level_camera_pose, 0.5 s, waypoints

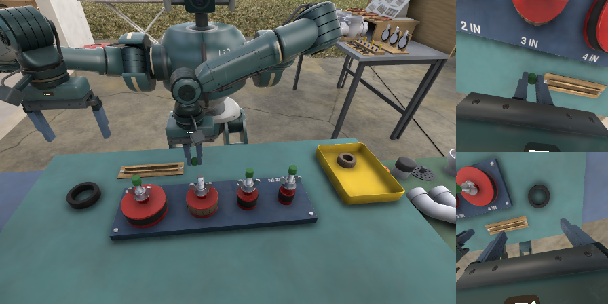R -331 302 416, 0 100 0, -100 0 -10, 110. L -87 416 458, 0 100 0, -100 0 -10, 16. Base. Camera 473, 0 65 76, 100 -1 0
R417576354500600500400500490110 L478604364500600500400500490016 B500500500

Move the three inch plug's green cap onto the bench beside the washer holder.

R417576354500600499400500490110 L478615365500600500400500490000
